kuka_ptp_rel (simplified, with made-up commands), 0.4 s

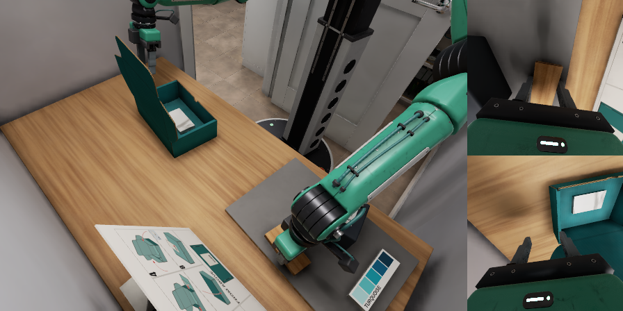R joints 17 2 -8 84 11 -88 5, 615 -186 131, 20 14 -97, -7 99 13, 60. L joints 34 40 -49 49 59 -64 -90, 591 506 27, -1 0 -100, 100 -3 -1, 49. Torso joints 901. Base. Camera 849 575 642, -40 -48 -78, -81 58 6

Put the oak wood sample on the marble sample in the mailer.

R: PTP_REL {A1 -0.06, A2 0.01, A3 0.01, A4 0.10, A5 0.01, A6 -0.02, A7 0.00}
L: PTP_REL {A1 -0.37, A2 4.99, A3 0.97, A4 10.27, A5 0.31, A6 -5.27, A7 4.58}
L: GRIP(39.3)
